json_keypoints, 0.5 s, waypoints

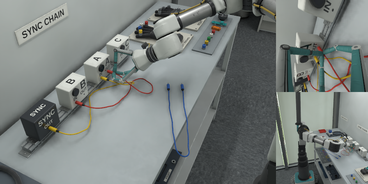R 701 -126 34, 77 28 -57, -61 10 -78, 1, tips 0 -2 163, 8 5 167, -8 4 168. Base. Camera 90 590 714, 42 -64 -64, -83 -55 0
{"arm": {"points": [608.0, -159.6, 101.7, 707.1, -126.6, 41.7, 694.3, -124.4, 25.4], "thumb": [0.0, -1.8, 163.1], "index": [8.1, 5.0, 167.0], "middle": [-8.0, 4.4, 167.7]}, "base": [0.0, 0.0, 0.000]}

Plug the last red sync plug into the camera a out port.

{"arm": {"points": [629.4, -157.7, 102.2, 728.4, -124.9, 41.9, 716.1, -122.8, 26.3], "thumb": [0.0, -2.2, 164.3], "index": [0.0, 0.1, 163.7], "middle": [1.0, -0.4, 163.2]}, "base": [-0.3, -0.1, 0.000]}
